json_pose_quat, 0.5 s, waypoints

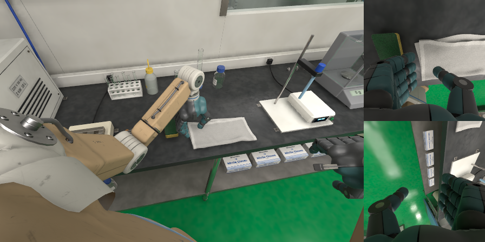R 577 -221 177, 50 0 -87, 73 54 42, 88, tips 0 -58 181, 43 55 184, 14 55 184, -14 55 184, -43 55 184. L 533 293 81, 4 -5 -100, 67 -74 7, 45, tips 0 37 180, 43 -34 183, 14 -34 183, -14 -34 183, -43 -34 183. Camera 85 46 689, 55 38 -75, 57 -82 0
{"right": {"position": [0.577, -0.221, 0.177], "rotation": [0.224, 0.463, 0.848, 0.124], "gripper": 0.088, "thumb": [0.000, -0.058, 0.181], "index": [0.043, 0.055, 0.184], "middle": [0.014, 0.055, 0.184], "ring": [-0.014, 0.055, 0.184], "little": [-0.043, 0.055, 0.184]}, "left": {"position": [0.533, 0.293, 0.081], "rotation": [0.032, 0.933, 0.357, 0.010], "gripper": 0.045, "thumb": [0.000, 0.037, 0.180], "index": [0.043, -0.034, 0.183], "middle": [0.014, -0.034, 0.183], "ring": [-0.014, -0.034, 0.183], "little": [-0.043, -0.034, 0.183]}}

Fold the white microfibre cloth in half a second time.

{"right": {"gripper": 0.089, "thumb": [0.000, -0.059, 0.181], "index": [0.043, 0.056, 0.184], "middle": [0.014, 0.056, 0.184], "ring": [-0.014, 0.056, 0.184], "little": [-0.043, 0.056, 0.184]}, "left": {"position": [0.531, 0.286, 0.029], "rotation": [0.031, 0.924, 0.381, 0.011], "gripper": 0.046, "thumb": [0.000, 0.038, 0.180]}}
